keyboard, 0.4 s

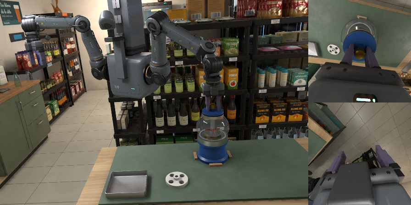R -689 207 1390, 0 100 0, -85 0 52, 94. L 249 434 1073, 0 100 1, 100 0 -4, 35. Base. Camera 716, -2 34 94, 100 7 0

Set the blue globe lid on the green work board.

L> r4 q2 x11
